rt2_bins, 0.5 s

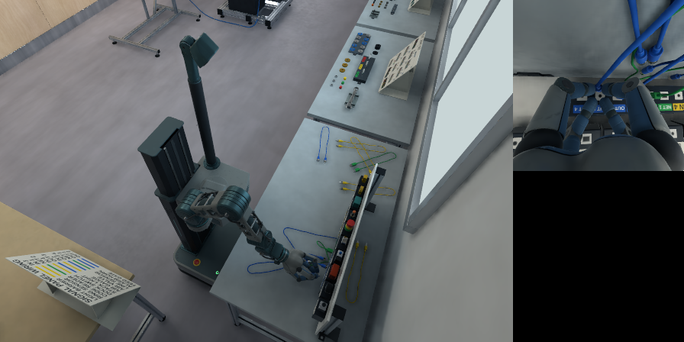R 615 -127 64, 84 10 -53, 29 75 60, 17, tips 0 -20 157, 20 0 157, 0 15 154, -15 0 155. Base. Camera 589 -611 1385, -27 53 -81, 90 44 -1

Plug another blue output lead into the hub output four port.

0 93 193 168 135 97 93 233 128 129 128 127 128 128 128 127 128 129 128 128 128 128 128
